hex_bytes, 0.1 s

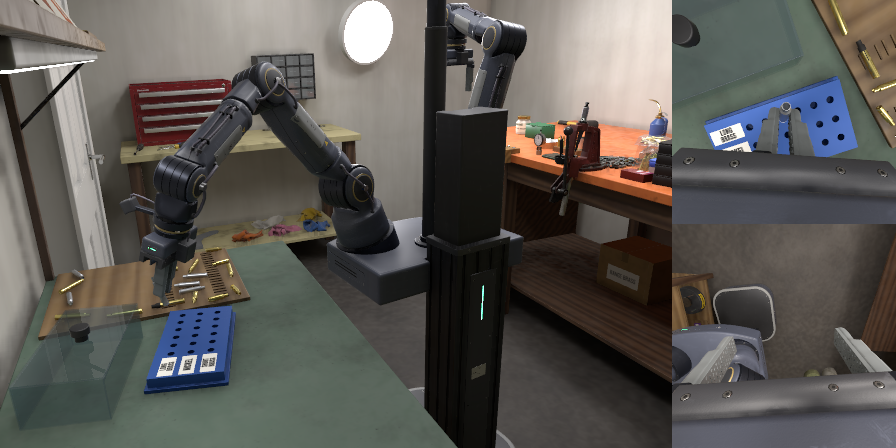R 378 139 1769, 0 100 0, 88 0 48, 110. L -343 417 914, -30 95 8, 28 1 96, 10. Base. Camera 547, -1 31 95, 100 4 0

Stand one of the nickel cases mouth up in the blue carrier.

80080080080080080000073078E7EB8D28DF63EFFF800800800
